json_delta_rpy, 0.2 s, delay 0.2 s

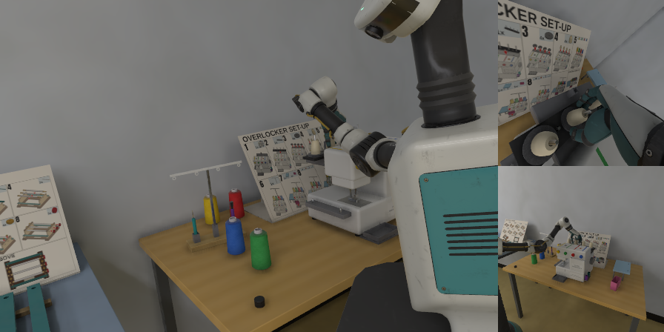R 394 -772 1000, -1 -1 -100, -1 -100 1, 43, tips 15 17 124, 24 76 125, 6 76 125, -10 41 65, -21 39 59. Base. Camera 66 541 1277, 44 -86 -25, -90 -43 -10

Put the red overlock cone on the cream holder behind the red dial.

{"arm": {"position": {"x": 0.2, "y": 0.2, "z": 19.4}, "grip": 0.48, "thumb": {"thumb_x": -0.1, "thumb_y": -5.1, "thumb_z": 0.0}, "index": {"index_x": 0.0, "index_y": 5.2, "index_z": 0.0}, "middle": {"middle_x": 0.0, "middle_y": 5.2, "middle_z": 0.0}}}
